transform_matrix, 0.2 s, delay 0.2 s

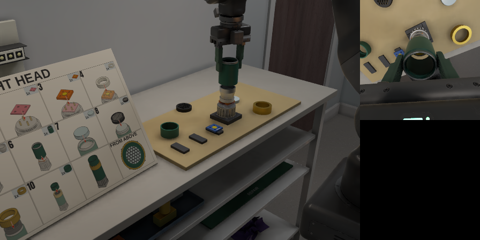R 559 -184 189, 0 -1 -100, -42 -91 1, 58. Base. Camera -36 760 560, 57 -69 -45, -77 -64 0
matrix: 0.906 -0.423 -0.002 0.559 -0.423 -0.906 -0.006 -0.184 0.001 0.007 -1.000 0.189; gripper: 0.058
base: 0.000 0.000 0.000

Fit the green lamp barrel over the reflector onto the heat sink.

matrix: 0.907 -0.420 -0.001 0.559 -0.420 -0.907 -0.004 -0.182 0.001 0.004 -1.000 0.186; gripper: 0.052
